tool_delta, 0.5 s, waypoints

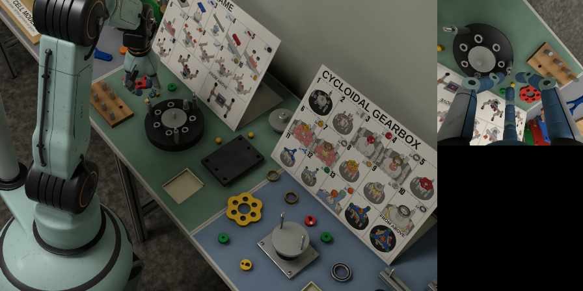R -199 1136 1021, 1 100 -1, -74 1 68, 23, tips 0 -20 147, 17 10 146, -17 10 146. Base. Camera 1265, 0 81 59, 100 0 0

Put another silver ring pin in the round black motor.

R578570556499500479501t500500500i500500500m500500500 B500500500
